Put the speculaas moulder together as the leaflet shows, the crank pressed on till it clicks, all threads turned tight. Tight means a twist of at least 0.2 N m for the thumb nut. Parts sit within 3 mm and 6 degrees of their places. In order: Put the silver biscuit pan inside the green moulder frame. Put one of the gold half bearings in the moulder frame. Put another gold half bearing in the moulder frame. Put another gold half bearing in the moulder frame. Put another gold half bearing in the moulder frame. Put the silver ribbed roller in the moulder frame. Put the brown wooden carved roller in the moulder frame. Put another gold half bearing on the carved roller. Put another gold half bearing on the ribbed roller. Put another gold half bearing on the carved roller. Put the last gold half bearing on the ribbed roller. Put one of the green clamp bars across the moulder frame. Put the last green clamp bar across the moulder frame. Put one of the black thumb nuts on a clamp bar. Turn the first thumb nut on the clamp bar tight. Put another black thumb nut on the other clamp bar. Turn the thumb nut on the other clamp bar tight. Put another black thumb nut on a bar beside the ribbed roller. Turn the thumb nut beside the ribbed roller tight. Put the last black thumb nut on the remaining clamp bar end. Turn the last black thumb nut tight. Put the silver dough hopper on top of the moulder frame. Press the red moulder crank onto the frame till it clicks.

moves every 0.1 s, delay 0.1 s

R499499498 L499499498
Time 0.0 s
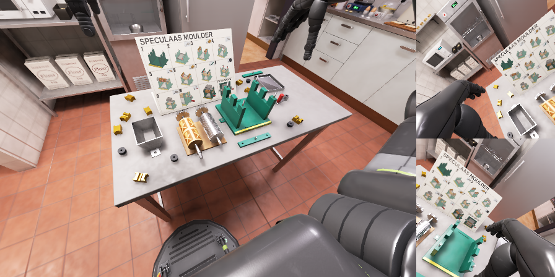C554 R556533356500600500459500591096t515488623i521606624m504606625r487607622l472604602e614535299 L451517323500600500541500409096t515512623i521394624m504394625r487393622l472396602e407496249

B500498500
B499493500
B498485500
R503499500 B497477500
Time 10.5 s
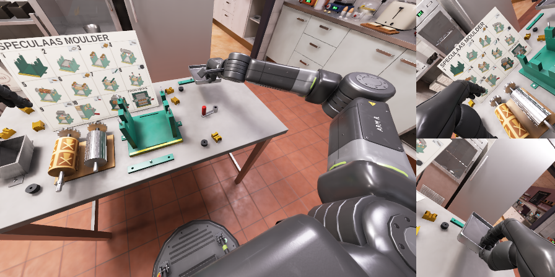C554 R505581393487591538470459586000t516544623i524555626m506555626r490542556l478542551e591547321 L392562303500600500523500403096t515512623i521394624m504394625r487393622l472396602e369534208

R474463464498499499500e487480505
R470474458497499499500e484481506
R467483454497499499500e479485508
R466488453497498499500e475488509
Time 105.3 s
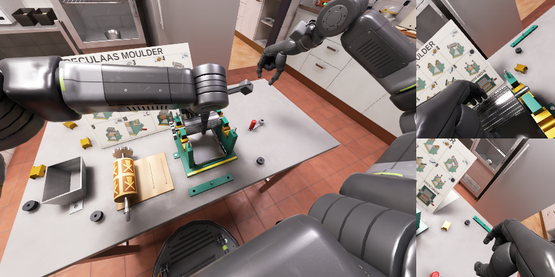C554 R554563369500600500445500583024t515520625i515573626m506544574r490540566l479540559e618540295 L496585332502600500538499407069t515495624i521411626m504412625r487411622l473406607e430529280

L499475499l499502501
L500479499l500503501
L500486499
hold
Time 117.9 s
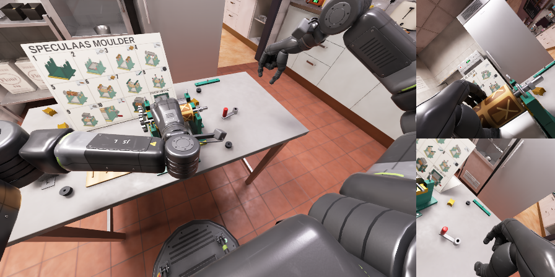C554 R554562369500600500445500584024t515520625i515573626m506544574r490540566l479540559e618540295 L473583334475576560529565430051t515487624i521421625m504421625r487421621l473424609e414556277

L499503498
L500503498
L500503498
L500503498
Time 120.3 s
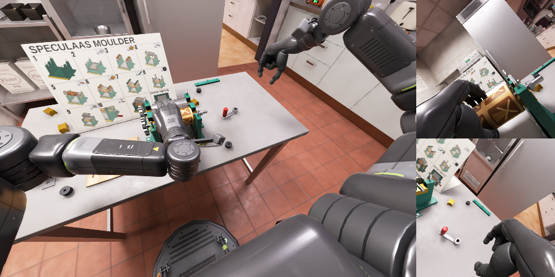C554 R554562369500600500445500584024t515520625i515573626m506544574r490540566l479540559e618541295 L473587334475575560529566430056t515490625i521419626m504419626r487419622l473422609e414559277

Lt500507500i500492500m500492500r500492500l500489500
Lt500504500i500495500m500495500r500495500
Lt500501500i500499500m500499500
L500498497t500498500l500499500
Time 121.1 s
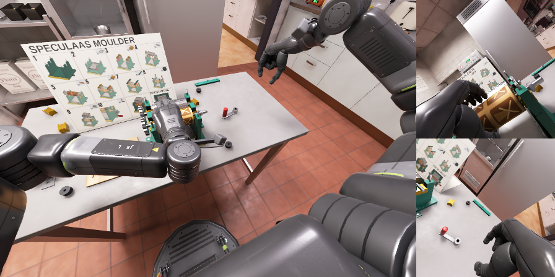C554 R554562369500600500445500583024t515520625i515573626m506544574r490540566l479540559e618540295 L474585332475576560529566430068t515495624i521412626m504412626r487411622l473410609e415558277

L506482486e509471505
L504486489e510460505
L501492493e507470503
hold
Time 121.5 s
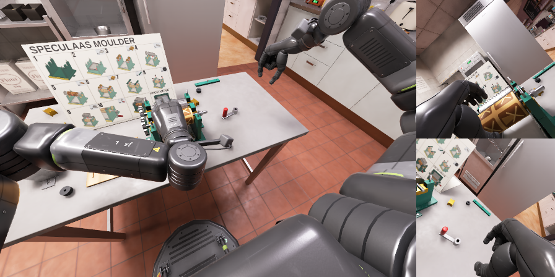C554 R554562369500600500445500583024t515520625i515573626m506544574r490540566l479540559e618540295 L476579327475575561529566430068t515495624i521412626m504412626r487411622l473410609e417548279

hold
hold
hold
Li500499500m500501499r500501500
Lt500504500i498494500m500516494r500508499l500502501
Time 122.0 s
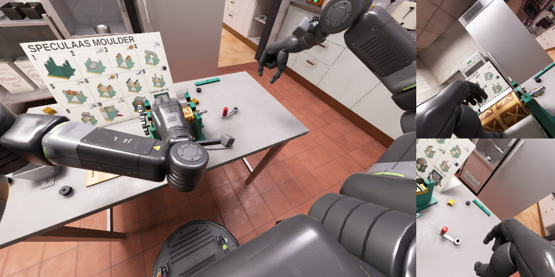C554 R554562369500600500445500584024t515520625i515573626m506544574r490540566l479540559e618540295 L476578326474576560529566430068t515495624i521412626m504412626r487411622l473410609e418545279

Lt500511500i496488500m501532480r501529489l502521501
Lt500515499i495485498m502539460r502544466l506546486
Lt500513498m502526458r502536451l506546462
Li498495498r502517462l503525455
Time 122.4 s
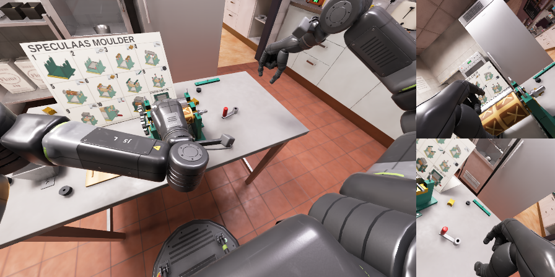C554 R554562369500600500445500584024t515520625i515573626m506544574r490540566l479540559e618540295 L476578326474576560529566430068t515508624i516397625m505452594r489452598l477448603e418545279

Li499497499l500505467
Lm500500496
Lm500500498r500500498
Lr500499497
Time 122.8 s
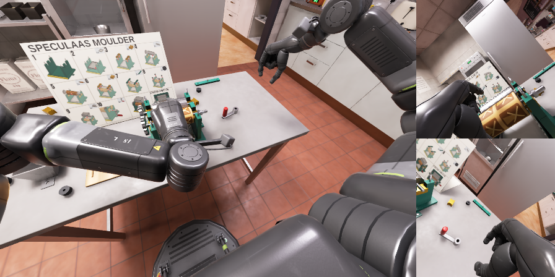C554 R554562369500600500445500584024t515520625i515573626m506544574r490540566l479540559e618540295 L476578326474576560529566430072t515512623i515395624m506456575r490460570l478462561e418545279

L500496497t500490501i500504501r500500497l501499499e503494500
L503489491t500485502i500509502e508475500
L500483485500498499500t500485498i500511501e511456498
L487481481499494497500t500487492i500513497e505445491
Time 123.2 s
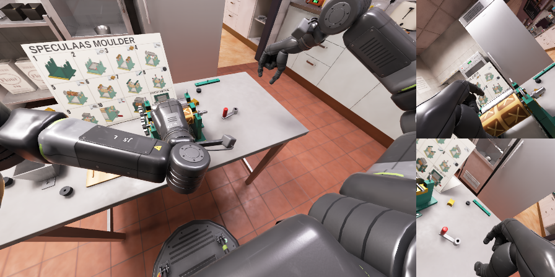C554 R554562369500600500445500583024t515520625i515573626m506544574r490540566l479540559e618541295 L477576324475575560529566430057t515501624i515401625m506456574r490460567l479461560e419542279

L470485481497489495500t501488485i500511492e493453485
L456494487496486493500t501490486i500512485e481470482
L448504493496484492500t500495492i501511486e475479480
L444507497496483492500t500495496i500502497e476476477
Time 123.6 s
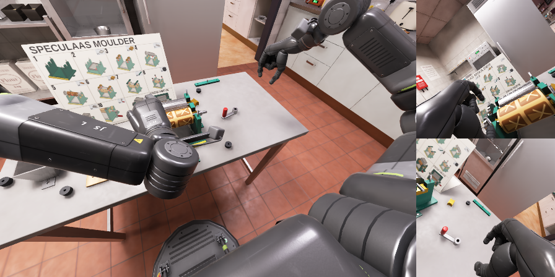C554 R554562369500600500445500583024t515520625i515573626m506544574r490540566l479540559e618540295 L464572318472580554544560434033t516485609i515419613m506456574r490460567l479461560e416524274

L443506497496483492500t501490497i501506500m500500498r500500498l500500499e478471473
L445506496496483492500t500499499i500501498m500500501r500500499l499500500e476481474
L445506496497483492500t501495498i501505497m500500499l500500499e469494475
L444507496497483492500t500504500i499495499m500500501l500500501e466506476
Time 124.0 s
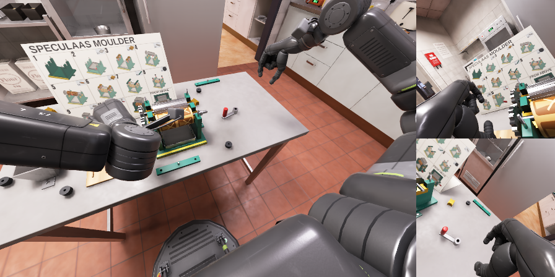C554 R554562369500600500445500584024t515520625i515573626m506544574r490540566l479540559e618540295 L442575317470585543565551444024t516480606i516425610m506456574r490460565l478461559e406514263

L444507496496483492500t500502500i500500498r500500501e465510475
L444508496496483492500e468509474
L444507496497484492500
L445507496497484493500t500501500
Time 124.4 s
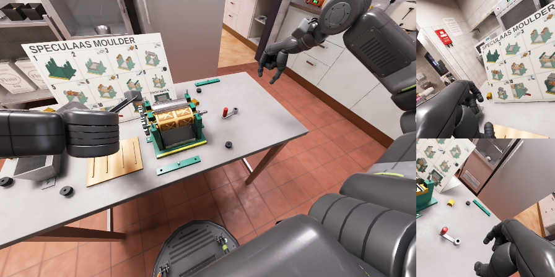C554 R554562369500600500445500583024t515520625i515573626m506544574r490540566l479540559e618541295 L419579315472591531582540459026t516481606i516424607m506456574r490460566l478461560e392518253

L444507496496483493500
L443507496496483492500e481510477
L443507496497483492500i500499500e483507477
L443506496497484492500e486508480
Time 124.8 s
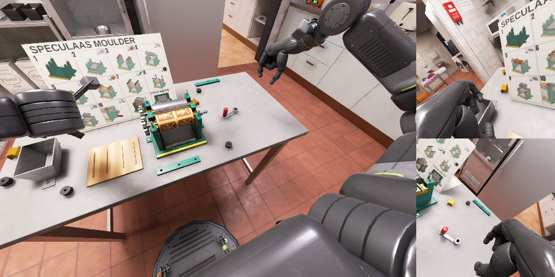C554 R555563369500600500445500583024t515520625i515573626m506544574r490540566l479540559e618541295 L397583314476595520593528478027t516482606i516425607m506456574r490460566l478461560e383522242

L444507496497484492500e488509483
L444508496497484492500e491511489
L443507496497483492500e493510492
L443507496497483492500e495510497
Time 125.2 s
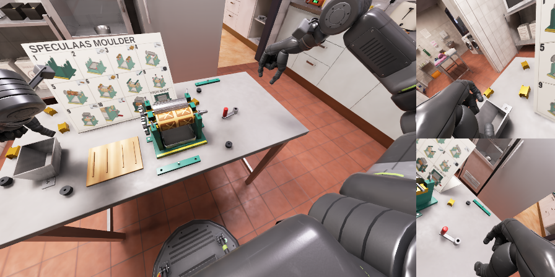C554 R555562369500600500445500584024t515520625i515573626m506544574r490540566l479540559e618541295 L375586312484598511599516499027t516482606i516424607m506456574r490460566l478461560e378526235

L444508495497483493500e498509501
L443507496497484493500
L444509496497484493500
L449513496497484493500
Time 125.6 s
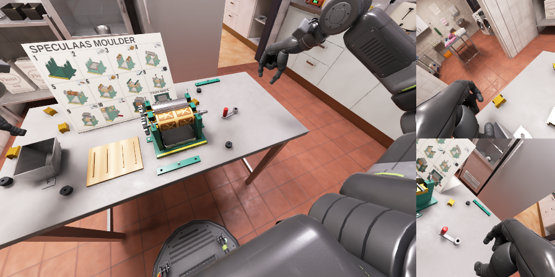C554 R555562369500600500445500584024t515520625i515573626m506544574r490540566l479540559e618541295 L352590310493600504598506521027t516482606i516424607m506456574r490460566l478461560e377530235

L459519497497486494500
L473526498
L487528499500498499500
L496526498e500511504
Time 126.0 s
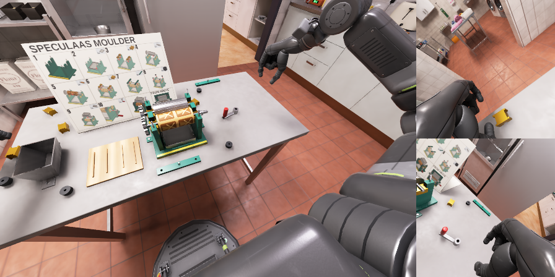C554 R555562369500600500445500584024t515520625i515573626m506544574r490540566l479540559e619541295 L338599309501600500593500536027t516482606i516424607m506456574r490460566l478461560e378537241

L499519499e501506504
L501511499
hold
hold
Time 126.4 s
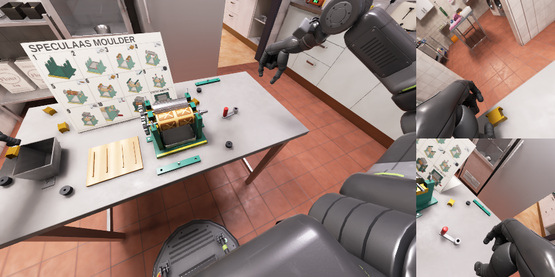C554 R555562369500600500445500584024t515520625i515573626m506544574r490540566l479540559e619541295 L337606309501600500593499536027t516482606i516424607m506456574r490460566l478461560e378540242

hold
L502507500i500501500
L504515502t500498500i500502500l500500499
L504519502500501500500t500492499i501508498m500500498r500499498l500500498
L502516500t500498500i500501500m501500500r500500499l501500500
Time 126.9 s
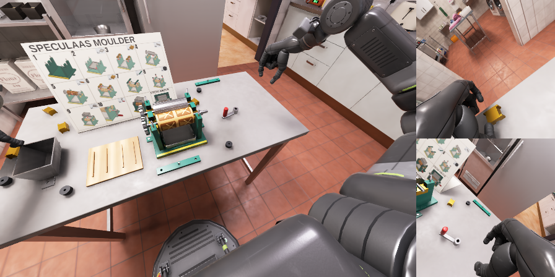C554 R555562369500600500445500584024t515520625i515573626m506544574r490540566l479540559e619541295 L338608309501600500593499536026t516482606i516425607m506456574r490460566l478461560e378541243

L500509499t501492498i501508498m500500498r500500498l501500499
Lt500502501i499498502m500500501r500500501l500500501
Lt500499500i500503500m499500500r499500500l500500499
Lt500504501i499496501m500500501r500500501l500500501
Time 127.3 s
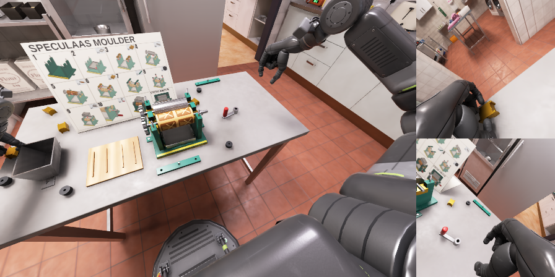C554 R555562369500600500445500583024t515520625i515573626m506544574r490540566l479540559e619541295 L338613310500600500594500535017t517475605i517431606m506456573r490460565l479461559e378543243

Lm500500501
Lt501496501i501504501
Lt501495500i501504500
Li501505500
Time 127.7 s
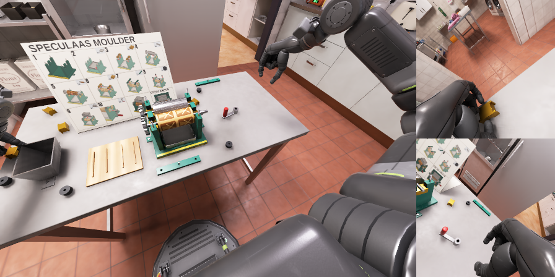C554 R555562369500600500445500584024t515520625i515573626m506544574r490540566l479540559e619541295 L338613310500600500594500535020t517478607i517429608m506456574r490460566l479461560e378543243

Lt500497500i500505500
hold
Li499500500
Lt500501499i500502499
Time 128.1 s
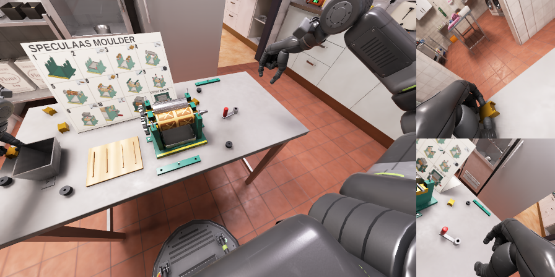C554 R555562369500600500445500584024t515520625i515573626m506544574r490540566l479540559e619541295 L338613310500600500594500535012t517472607i517435608m506456574r490460566l479461560e378543243

Lt500498498i501505498m500500498r500500498l500500498
Lt500495498i501508497m500500497r500500497l501500497
Lt500494498m500500497
Lt501492498i501508497m500500497r500500497l501499497
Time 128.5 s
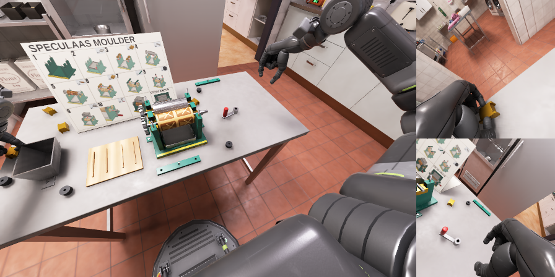C554 R555562369500600500445500584024t515520625i515573626m506544574r490540566l479540559e619541295 L338613310500600500594500535011t517472606i518436607m506456572r490460564l479461557e378543243

Lt501492497m500500497r500500497
Lm500500497r500500497l500500498
Li502509496m500500497r500500497l500500498
hold
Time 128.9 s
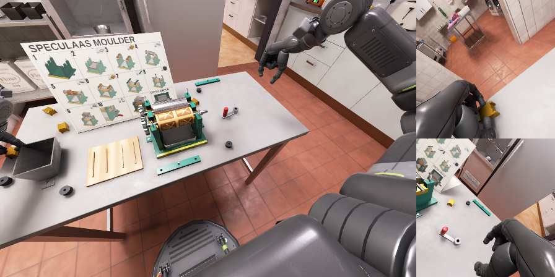C554 R555562369500600500445500584024t515520625i515573626m506544574r490540566l479540559e619541295 L338613310500600500594500535011t517472606i518436608m506456568r490460560l479460555e378543243

L500498499m500500497r500499497l500499498
L500489499
L501477499500502500500m500500497l500499498
L506462500500503500500m500499498r499499499
L512455500500505500500e499477490
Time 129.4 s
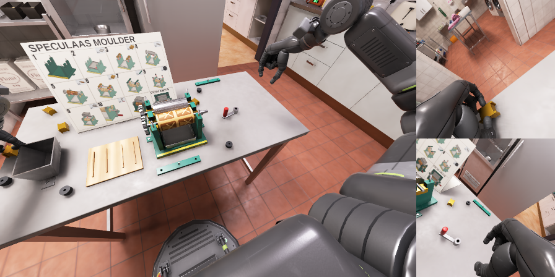C554 R555562369500600500445500584024t515520625i515573626m506544574r490540566l479540559e619541295 L339609309501600500594500534011t518472607i518436608m506456564r491459557l479459552e378541242

L518461501501513501500e496478486
L523471502502521501500m500499499r500498499e493482479
L528482503502527500500e492487477
L533486504502528500500
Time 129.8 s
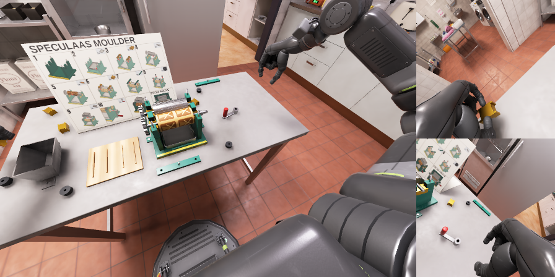C554 R555562369500600500445500583024t515520625i515573626m506544574r490540566l479540559e618541295 L345595311499600501598500518011t518471607i518436608m506455563r490458556l478459551e376534236

L536489504502528500500
L538490504502528500500
L538490504502529500500
L538490504502529501500
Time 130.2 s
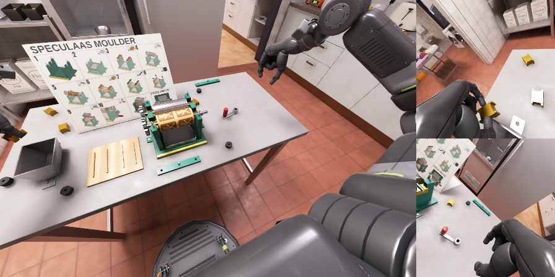C554 R555563369500600500445500583024t515520625i515573626m506544574r490540566l479540559e618541295 L359590313500600503598501479011t518471607i518436608m506455562r490457556l478459551e373531227

L538490504502528500500e497498486
L538491504502528500500e498497489
L538491505502528500500e499497492
L538490505502528500500e499499494
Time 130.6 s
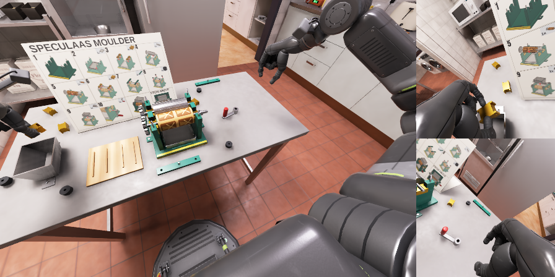C554 R555562369500600500445500584024t515520625i515573626m506544574r490540566l479540559e618541295 L375587315501600506582503443011t518471607i518436608m506455562r490457556l478459551e372530222

L538490504502528500500e499500495
L538490504502529500500e499499495
L538491504502529500500
L538491505502528501500
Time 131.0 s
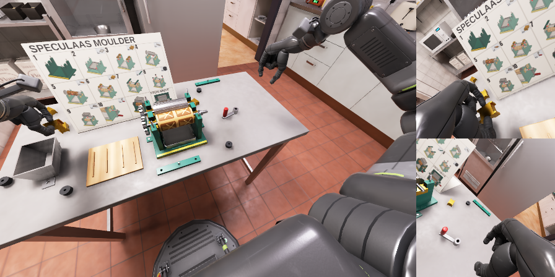C554 R555562369500600500445500583024t515520625i515573626m506544574r490540566l479540559e618541295 L390583318502600507553505416011t518471607i518436608m506455562r490457556l478459551e372530219

L538491504503528501500
L538491504503528502500
L538490504503528502500e503497508
L538491504503528502500e504495510
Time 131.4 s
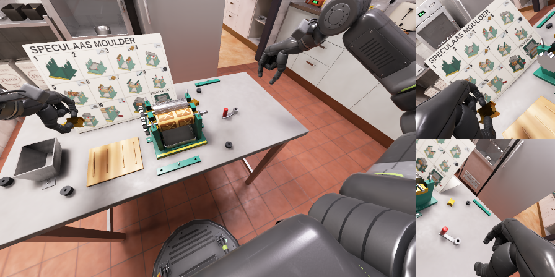C554 R555563369500600500445500583024t515520625i515573626m506544574r490540566l479540559e618541295 L405580320503599509516509402011t518471607i518436608m506455562r490457556l478459551e372530221

L538490504503528502500
L537491504503528503500
L538490505503528503500
L538491504503528502500
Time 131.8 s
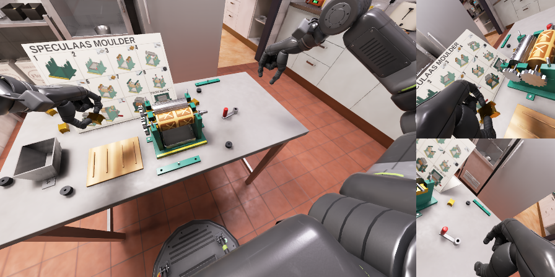C554 R555562369500600500445500583024t515520625i515573626m506544574r490540566l479540559e618541295 L421577322503599512477512403011t518471607i518436608m506455562r490457556l478459551e373528225

L538490504503528502500
L537491504503528502500
L537491504504528502500e511505527
L537491504504528502500e512505527
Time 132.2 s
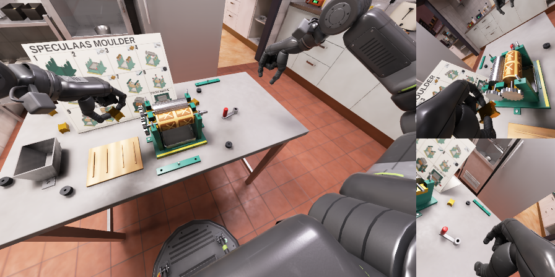C554 R555562369500600500445500584024t515520625i515573626m506544574r490540566l479540559e618541295 L436574325505599514442514420011t518471607i518436608m506455562r490457556l478459551e376530234

L537491504503528503500
L535494504503527503500
L529502503503522502500
L520511501502516501500
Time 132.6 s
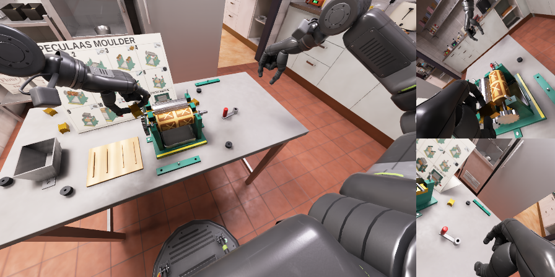C554 R555562369500600500445500584024t515520625i515573626m506544574r490540566l479540559e618541295 L452571327507599516415514449011t518471607i518436608m506455562r490457556l478459551e382533247

L511517500
L504517499500503500500
L500511499
hold
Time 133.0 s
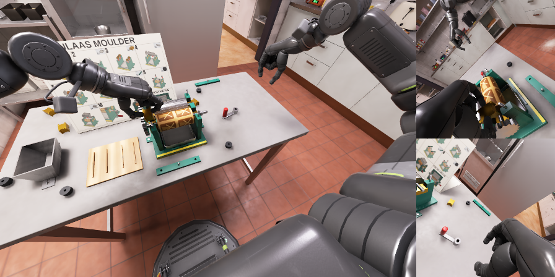C554 R555562369500600500445500584024t515520625i515573626m506544574r490540566l479540559e618541295 L457577328508598516408513462011t518471607i518436608m506455562r490457556l478459551e384538251

hold
hold
L499499499500500501500
L498501499499500501500
L498503500499500501500e502497502
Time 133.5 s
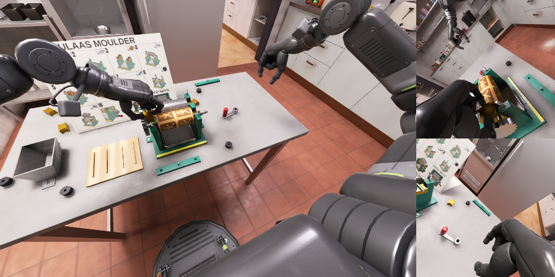C554 R555562369500600500445500583024t515520625i515573626m506544574r490540566l479540559e618541295 L457578328508598516408513462011t518471607i518436608m506455562r490457556l478459551e384538252

L498503500
L500501499
L501501498
L501500498
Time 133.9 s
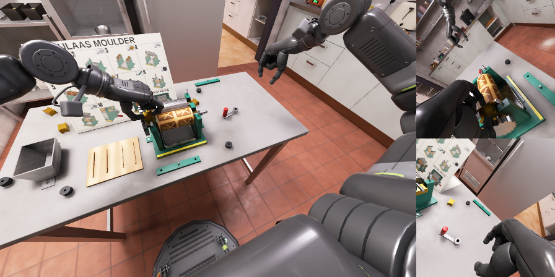C554 R555562369500600500445500584024t515520625i515573626m506544574r490540566l479540559e618541295 L457580328507599515408512462011t518471607i518436608m506455562r490457556l478459551e385538252

L501500498
L501499497
L501499497
L500499498
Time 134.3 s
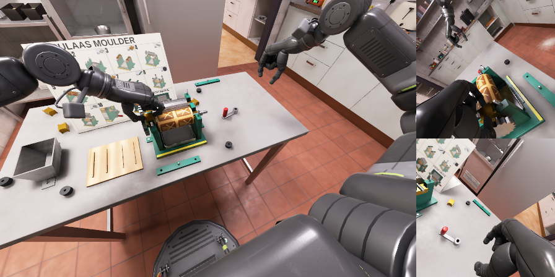C554 R555562369500600500445500584024t515520625i515573626m506544574r490540566l479540559e618541295 L458580328507599515408512462011t518471607i518436608m506455562r490457556l478459551e385538252

L500501498
hold
L499502499
L499501499497500502500
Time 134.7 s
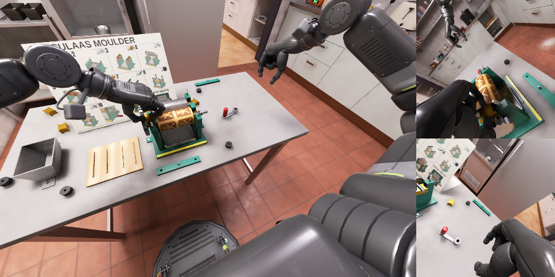C554 R555562369500600500445500583024t515520625i515573626m506544574r490540566l479540559e618541295 L458581328507599515408512462011t518471607i518436608m506455562r490457556l478459551e385538252

L500501500493500504500
L500500501490500505500
L501501502489500505500
L500500501491500505500
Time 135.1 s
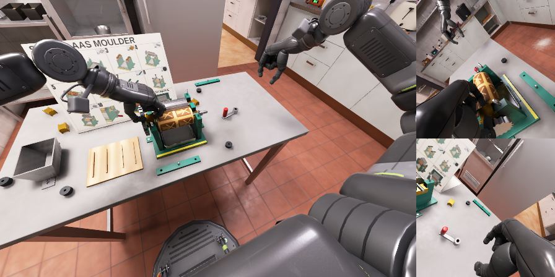C554 R555562369500600500445500584024t515520625i515573626m506544574r490540566l479540559e618541295 L457582328502600506408505461011t518471607i518436608m506455562r490457556l478459551e388537255

L500499500
hold
hold
Lt500496498i500505498
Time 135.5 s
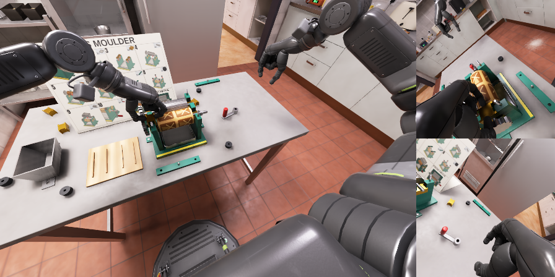C554 R555562369500600500445500584024t515520625i515573626m506544574r490540566l479540559e618541295 L457582328498600498408498461011t518471607i518436608m506455562r490457556l478459551e391535259

Lt500501500i500501500
Li500499500
Lt500502500i500498500
Lt500503500i500496500
